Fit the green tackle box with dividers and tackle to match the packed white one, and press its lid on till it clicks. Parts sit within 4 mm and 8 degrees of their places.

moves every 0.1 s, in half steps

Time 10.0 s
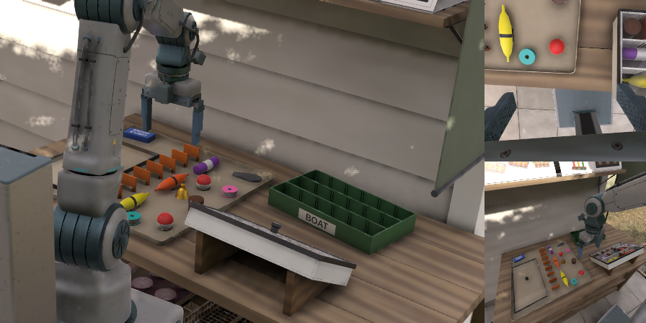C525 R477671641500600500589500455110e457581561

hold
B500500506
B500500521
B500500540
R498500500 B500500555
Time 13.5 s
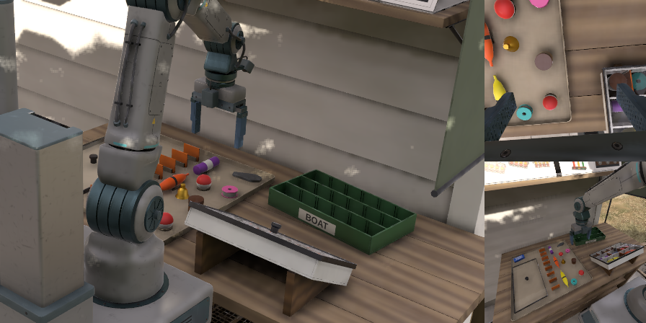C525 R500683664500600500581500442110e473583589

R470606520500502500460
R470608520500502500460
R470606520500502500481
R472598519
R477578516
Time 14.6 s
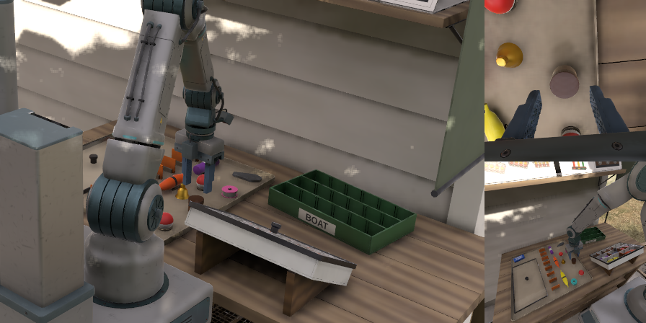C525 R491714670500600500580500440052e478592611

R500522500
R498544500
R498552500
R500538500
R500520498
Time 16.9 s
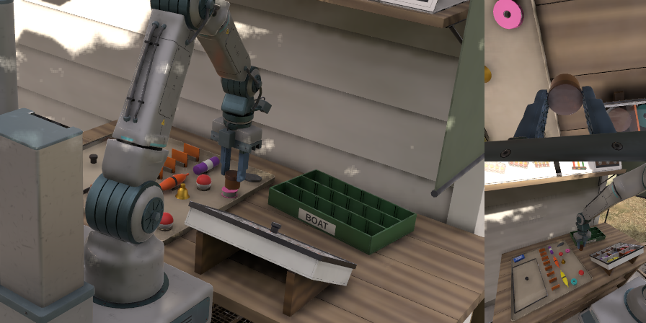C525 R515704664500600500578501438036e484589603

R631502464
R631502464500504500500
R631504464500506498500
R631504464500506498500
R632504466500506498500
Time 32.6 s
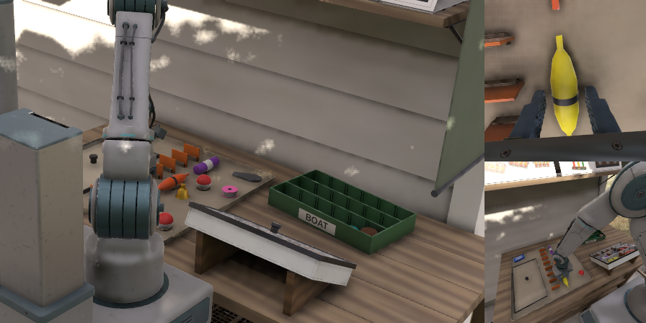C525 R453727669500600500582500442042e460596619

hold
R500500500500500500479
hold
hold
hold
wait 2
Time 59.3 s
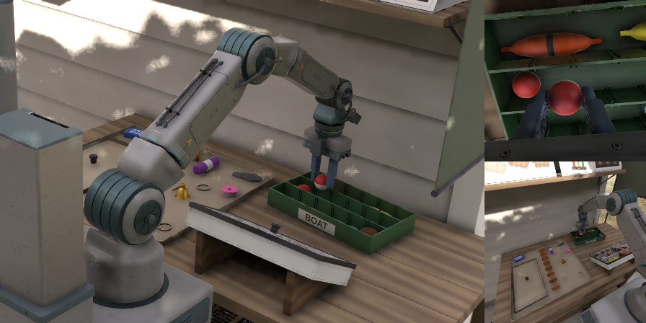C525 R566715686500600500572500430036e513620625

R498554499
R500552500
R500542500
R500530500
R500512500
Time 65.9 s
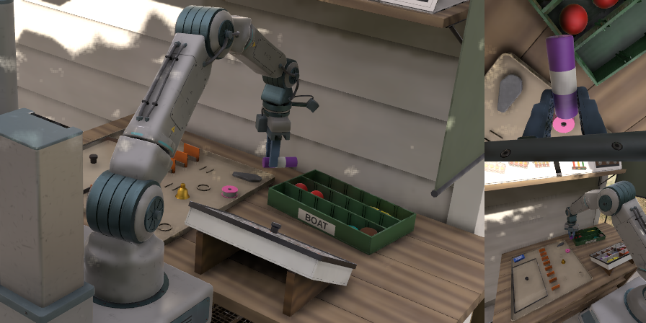C525 R538707695500600500516500401025e494611629

R616500427500558498500
R617500424500558500500
R617502424500558500500
R617508424500558500500
R616514425500558500500
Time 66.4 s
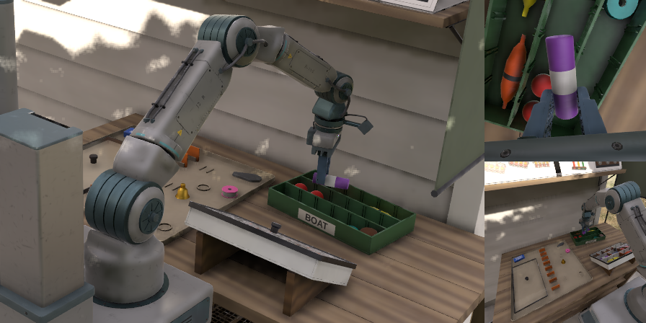C525 R568708676500600500465500406025e506614625

R612520428500554498500
R601522434500550498500
R578520450500540500500
R553514465500528500500
R527508483
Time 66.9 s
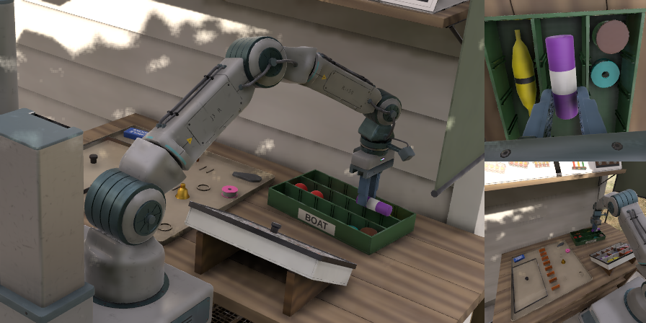C525 R590713662500600500432500427025e519622623

R509502494500504498500
hold
hold
hold
R500518500
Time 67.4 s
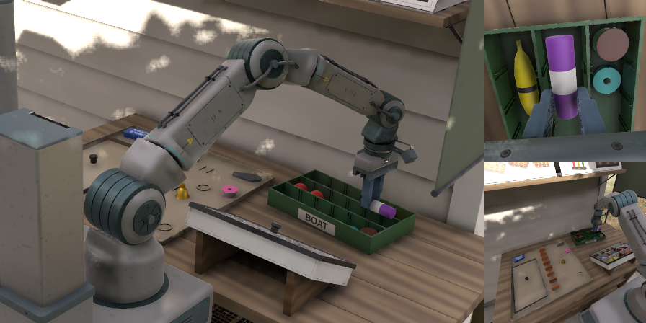C525 R592713661500600500431500428025e519623623

R500536500
R500552500
R500550500
R498542499
R500528500
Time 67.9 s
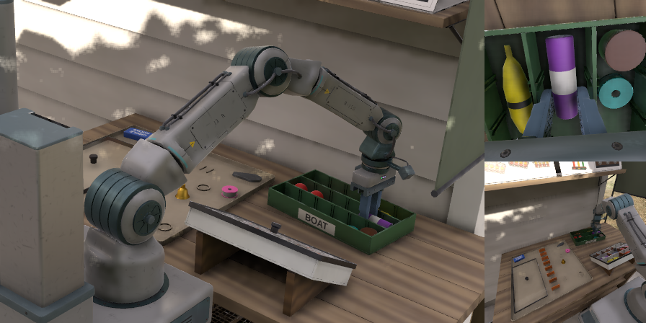C525 R592724661500600499431500428025e521627625

R500514500
R500504500
hold
hold
R500500500500500502510
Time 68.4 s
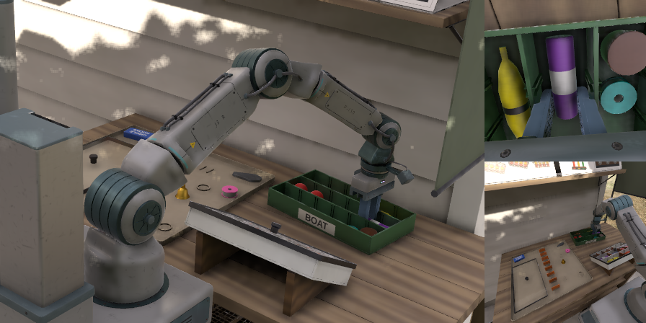C525 R592726661500600500431500428026e522628625

R500500500500500502504
hold
hold
hold
hold
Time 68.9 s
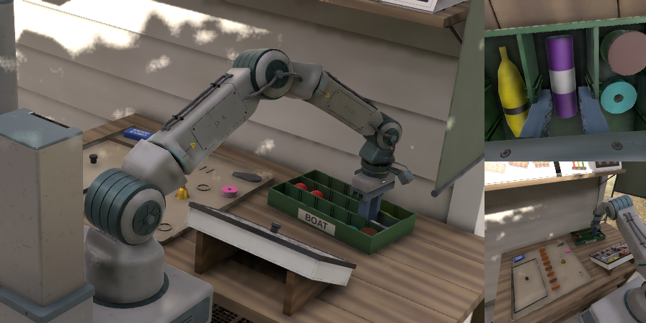C525 R592726661500600500431500428029e522628625

hold
hold
hold
R500474500
R497446503
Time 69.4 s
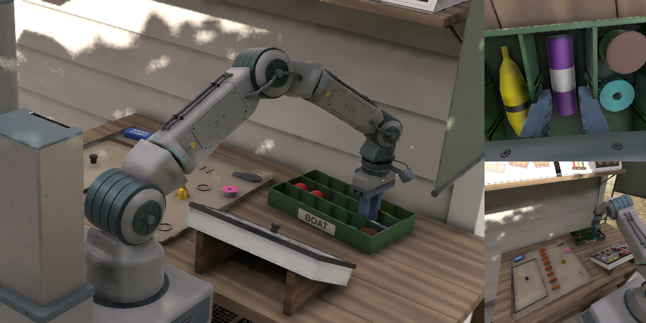C525 R592723661500600500431500428029e522628625

R481422517500498498500
R461424534500494500500
R436446557500488500500
R418474569500486500517
R405494583500484500500
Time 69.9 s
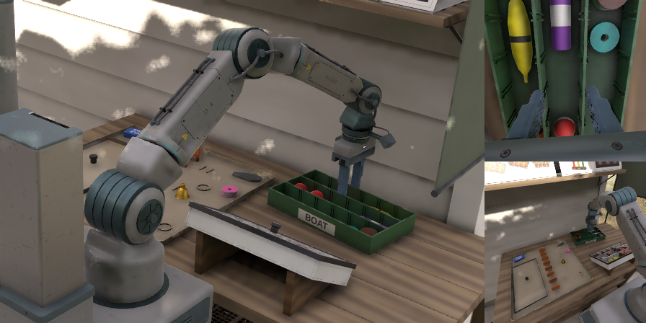C525 R577709673500600500437500423046e512619626

R400500588500482500500
R400502588500482500500
R399502586500482500500
R399502586500482500500
R400504588500482500500
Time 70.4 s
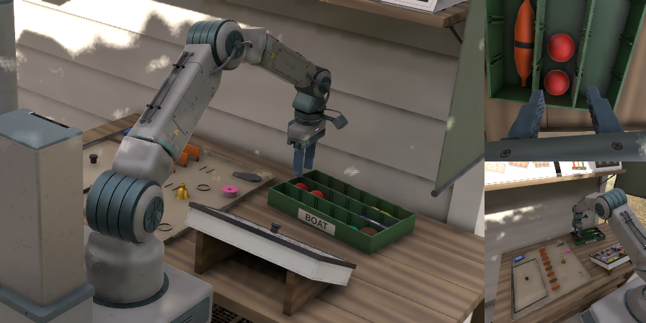C525 R552710695501600500450500413046e498618634

R400510588500482502500
R401518586500482502500
R404524581500484500500
R411526575500486500500
R432522558500488500500
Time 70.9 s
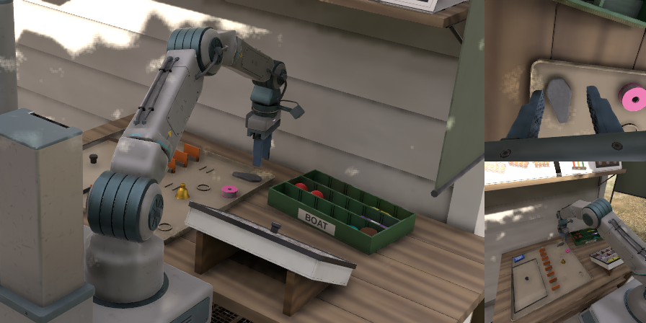C525 R527715715500600500463500407046e488625643

R456516539500492500500
R480506519
hold
hold
hold
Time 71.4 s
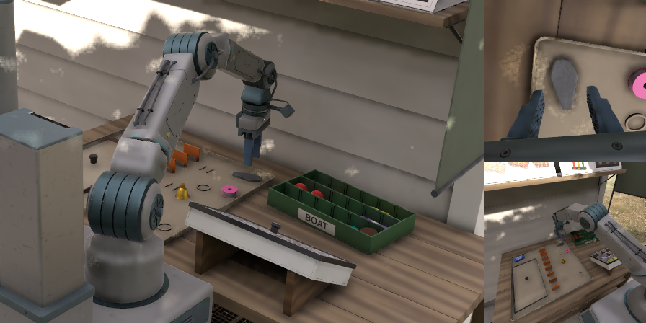C525 R524716719500600500465500406046e486628646

R500500500
R500506500
R500530502
R499554502
R499562502
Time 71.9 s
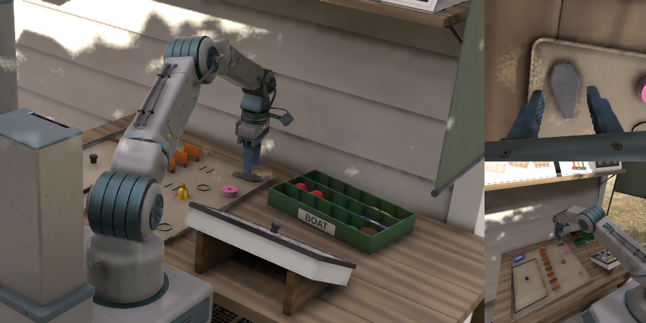C525 R523724719500600499465500406046e486631647

R500552500
R500530500
hold
hold
R500498500500500500482
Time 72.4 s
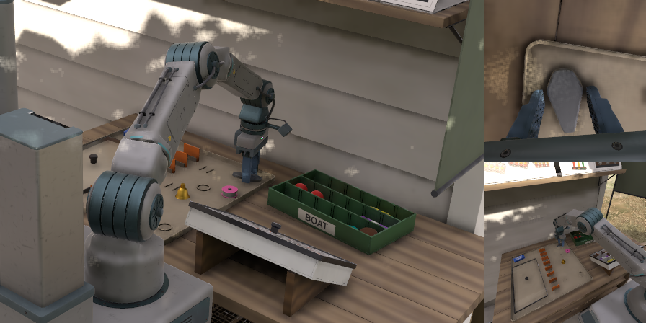C525 R523729719500600500465500406046e486634648

hold
hold
hold
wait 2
R492492500
R482488500
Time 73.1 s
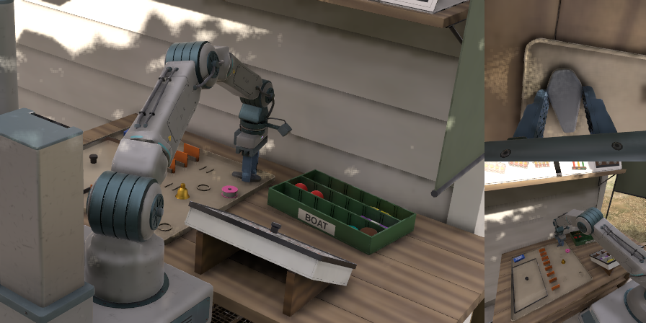C525 R522728719500600500465500406037e486634648

R475494500
R479506499
R487508499
hold
hold
hold
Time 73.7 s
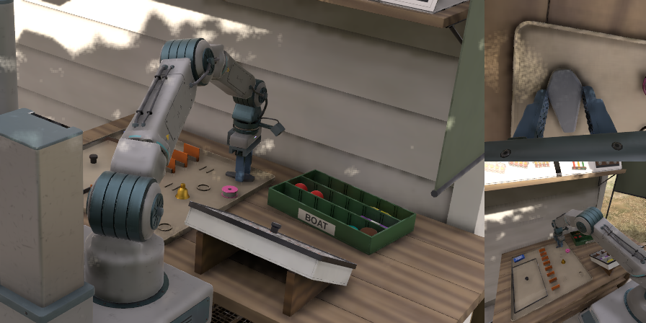C525 R519729719500600500465500406037e484633648

R500500500502500500510
R500500500502500500509
hold
hold
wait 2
R500472500
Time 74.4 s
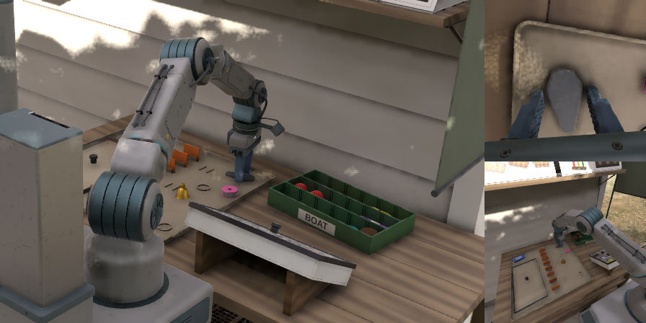C525 R519729719500600500465500406046e484632648

R500444500500498500500
R500428500500490500500
R500440500498480500500
R499464502498464500500
R498488500500452500540
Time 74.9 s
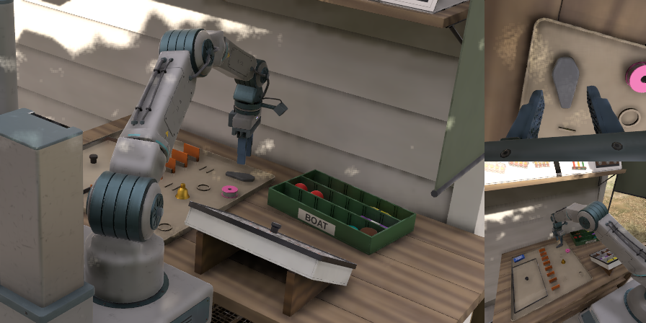C525 R519716719500600500478500402046e484626645

R498500500500446502540
R498502500500444502535
R498502500500444500500
R498502500500444500500
R496500501500444500500
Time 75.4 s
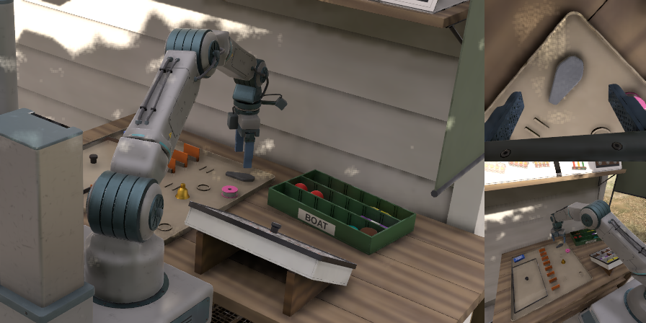C525 R518716720500600500527500404093e487626644

R498500500500442500500
R496500501500442500500
R498500500500444500500
R498502500500444500500
R498502500500444500500
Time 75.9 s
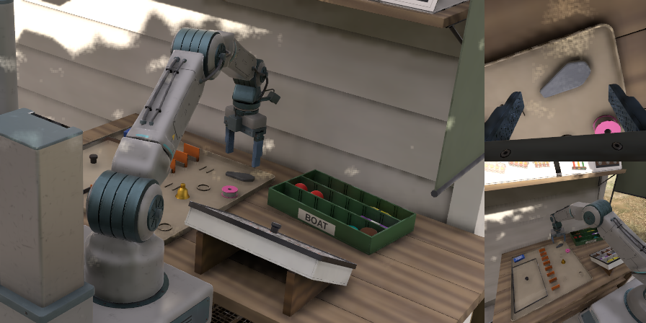C525 R518716720500600500570500429093e490626643

R496502501500444500500
R498502500500446500500
R498500500500458500500
R498500500500470500500
R500500500500484500500
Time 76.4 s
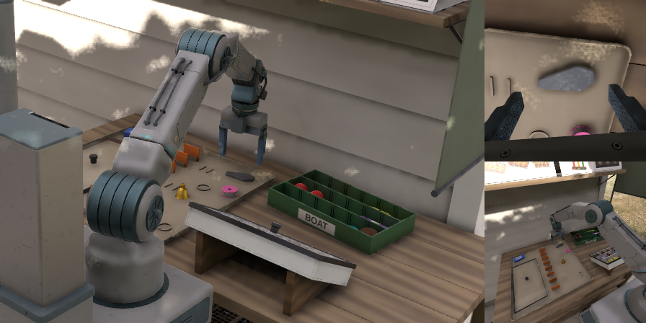C525 R517716720500600500593500462093e492626642

hold
hold
hold
R500528500500500500500
R501556498500498500500
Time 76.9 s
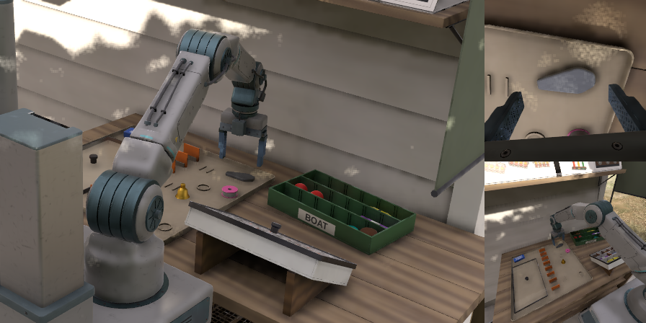C525 R517720720500600500594500465093e492626642

R501566498
R501552498
R500528498
R500512500
hold
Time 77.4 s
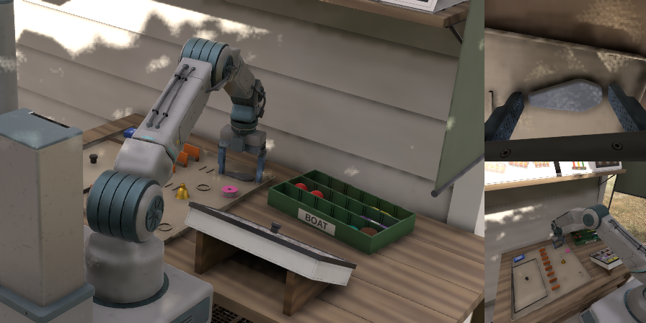C525 R517729720500600500594500466093e493631645

R500498500500500500476
hold
hold
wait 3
R500470500
R501438498
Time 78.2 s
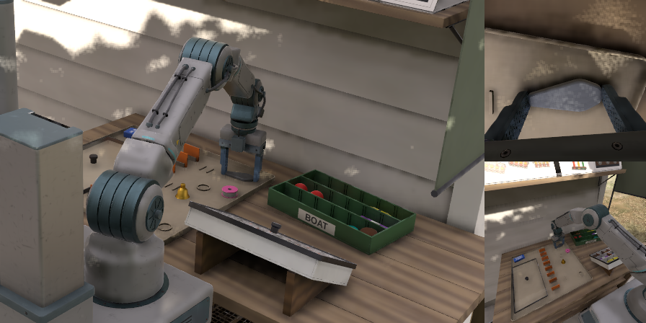C525 R517728720500600500594500466078e493631644

R513408485500504500500
R529404466500510500500
R553430440500518500500
R572464415500526500500
R588496396500532502500
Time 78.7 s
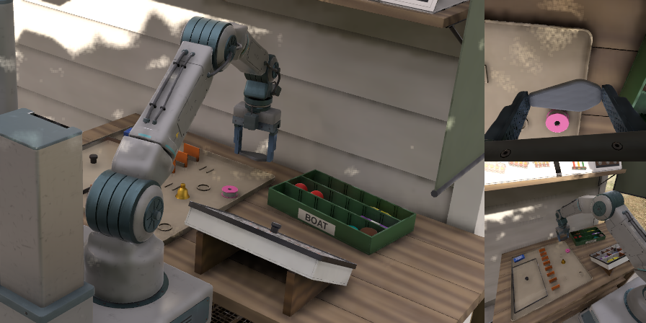C525 R527710709501600500589500455078e495617634

R593508391500532502500
R591518392498532500500e529474458
R583524400498530500500
R563522421498524499500
R546516444500516498500
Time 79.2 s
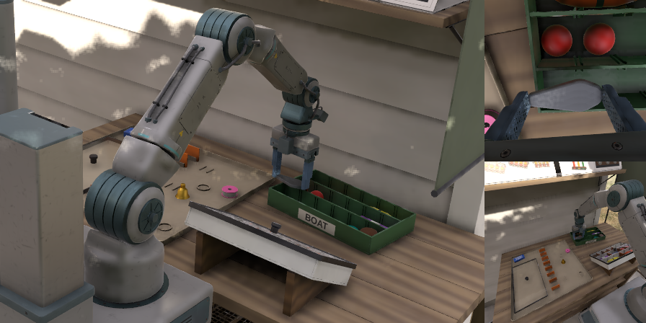C525 R548714684500600500574500433078e503610624

R522506472500508500500
hold
hold
hold
R500500500
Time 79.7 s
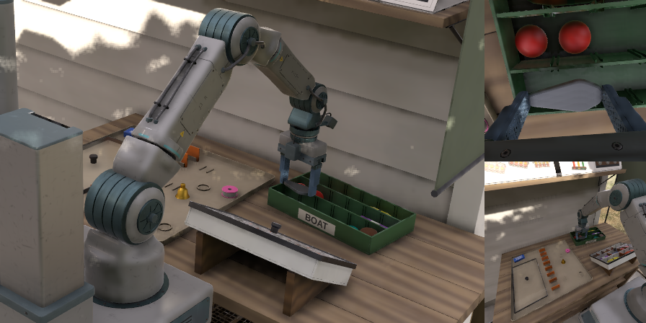C525 R551715680500600500572500431078e505610622

R500510500
R498530500
R498546500
R500554500
R500546500
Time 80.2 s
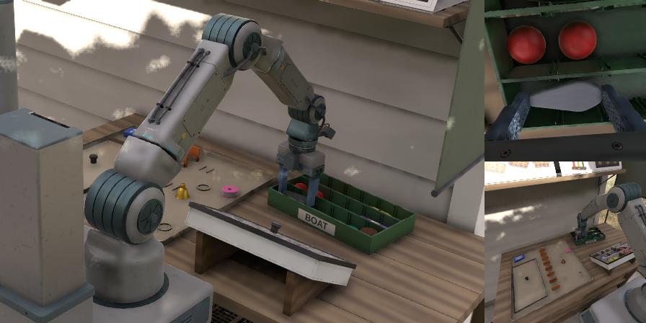C525 R551724680500600500572500431078e506614625

R500534500
R500518500
hold
hold
R500502500500502500510
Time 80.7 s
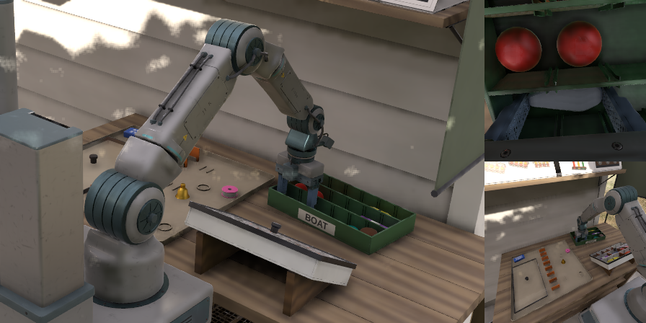C525 R551728680500600500572500431078e507616626

R500502500500502500505
hold
hold
hold
hold
R500470500
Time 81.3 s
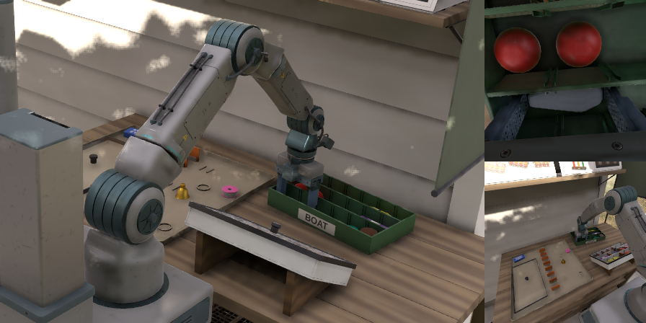C525 R551729680500600500571500430083e507616627

R498440500500498500500
R487410505500488500500
R473408509500476500500
R457434517500458500500
R441470520500444500471
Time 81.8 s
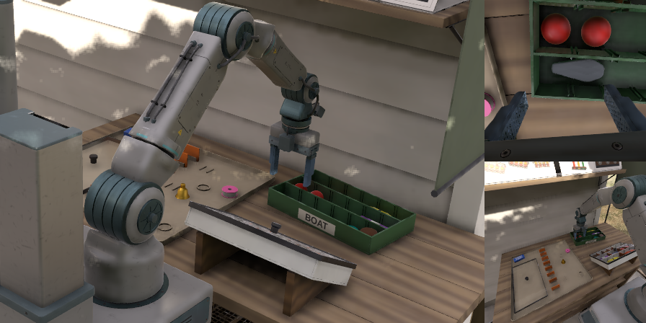C525 R544710682500600500585500447083e502607621

R432496525500436500500
R430502525500436500500
R432506525500436500500
R432508525498436500500
R432514525500436500500
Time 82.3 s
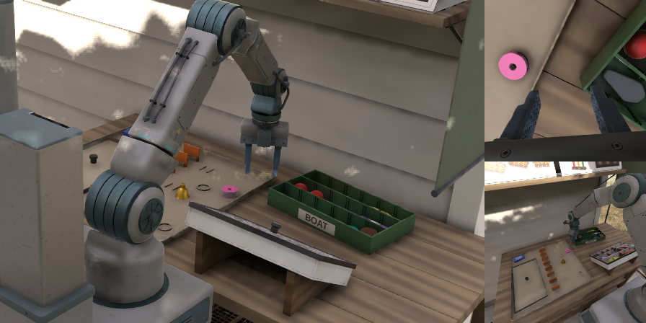C525 R527711689500600500600500501054e498605621

R430518525500436500500
R433522522500436502500
R437522521500440502500
R453518518500454500500
R466514512500470500500
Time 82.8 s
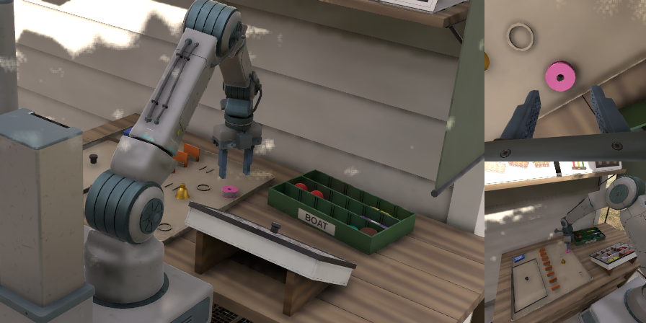C525 R512716694500600500588500548054e496607624

R483506506500484500500
hold
hold
hold
R500528500
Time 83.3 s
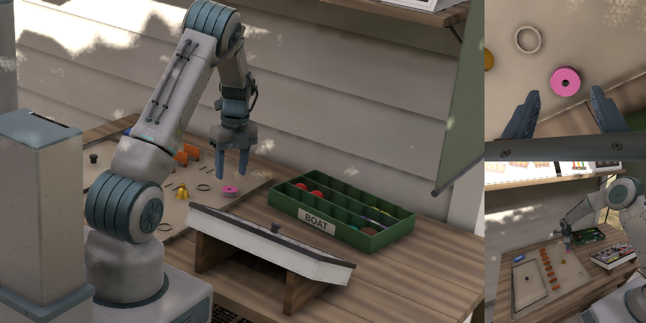C525 R511717694500600500585500552054e496607624

R500556500
R500566500
R502550500
R501528498
hold
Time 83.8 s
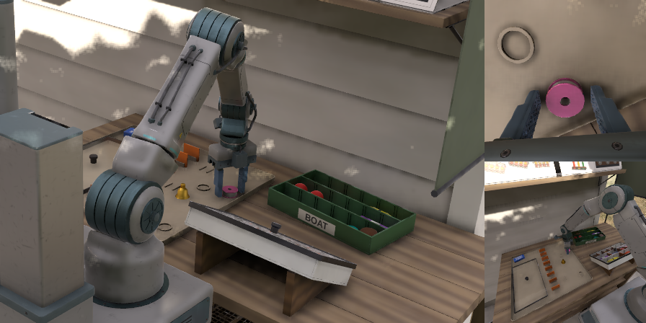C525 R511729694500600500586500552054e498613629

hold
hold
R500500500500500500479
hold
hold
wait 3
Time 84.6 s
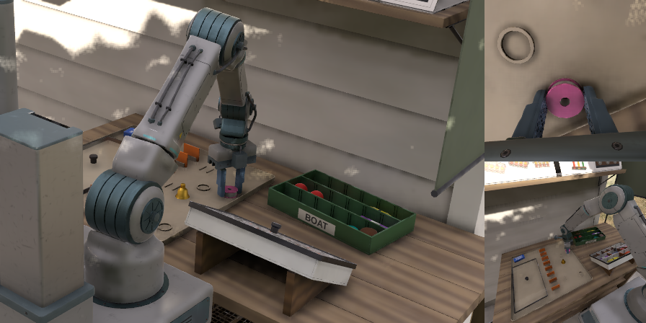C525 R511729694500600500586500552039e498613629

R500470500
R502438500500502500500
R515408492500510500500
R529406485500522500500
R555432472500540500500
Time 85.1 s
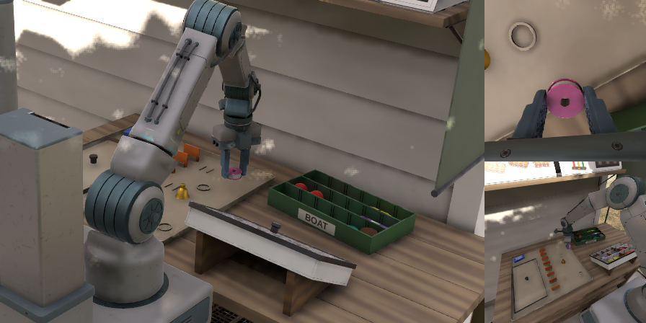C525 R513713693500600500589500546039e496605622

R577468461500554500500
R590492454498562500500
R592500453500564500500
R592504453500566500500
R593508453500566500500
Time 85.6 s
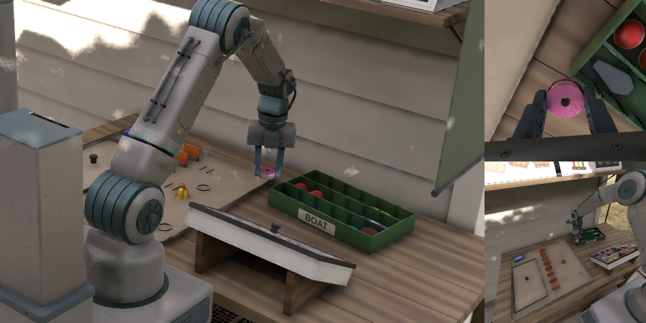C525 R535709682500600500600500494039e500603617

R593512453500566500500
R591516451500564498500
R587520452500562498500
R582520457500558500500
R566518468500546500500
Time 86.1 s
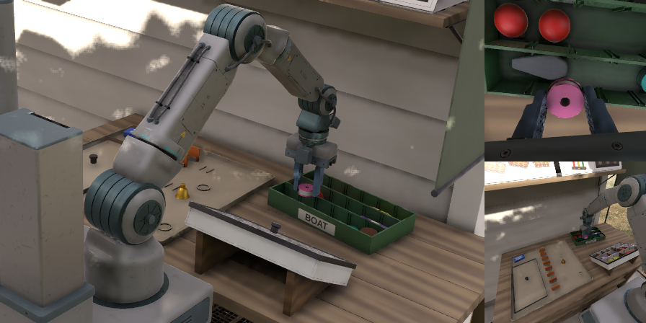C525 R557714671500600500582500442039e508607616

R546512477500532500500
R522506489500516498500
hold
hold
R500500500500500500500
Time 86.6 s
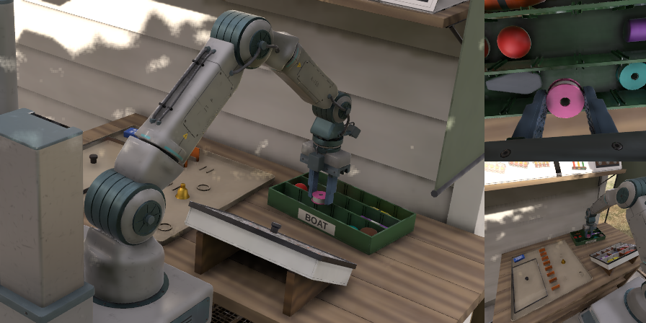C525 R564715668500600500572500431039e510609617

hold
R500514500
R500542500
R500562500
R500562500
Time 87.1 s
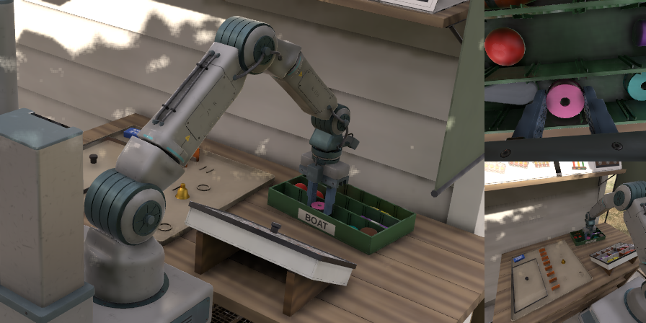C525 R564724668500600500572500431039e513612619

R496542501
R493520506
R490506511
R488500511
R490500509
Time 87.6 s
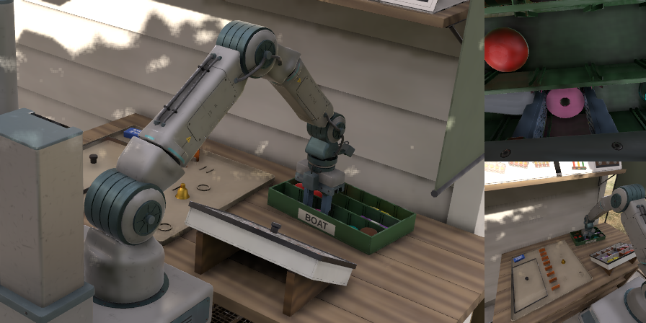C525 R562728669500600500572500431039e513615621

hold
R502500500
R507502494
R508502492
hold
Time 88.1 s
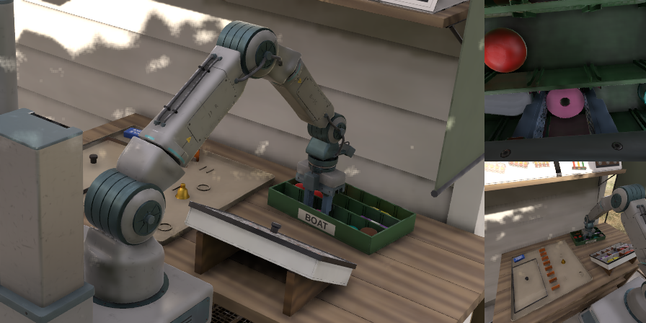C525 R563728669500600500572500431039e513615621

hold
hold
R500500500500500500510
R500500500500500500504
hold
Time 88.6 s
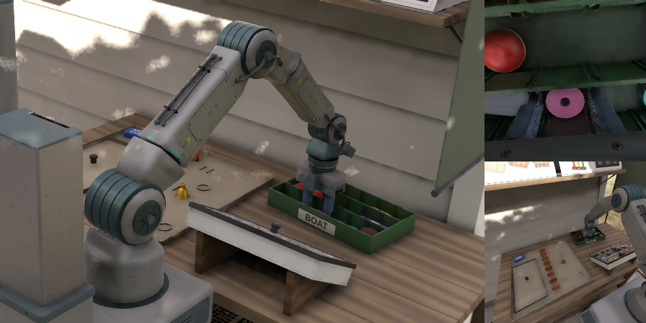C525 R563728669500600500572500431042e514615621

hold
hold
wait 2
R500470500
R496440501
R479412505
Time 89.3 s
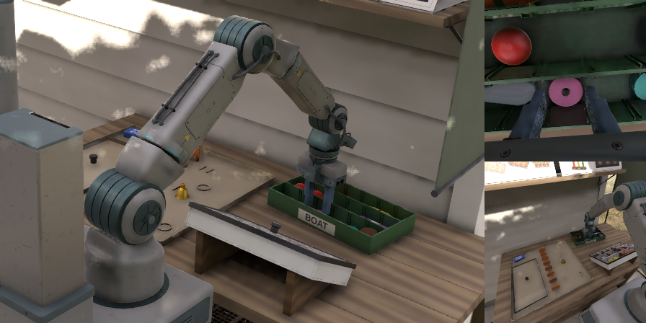C525 R562721669500600500572500431043e512612619

R453412511
R417436522
R387468527500500502482
R368492532
R362500533
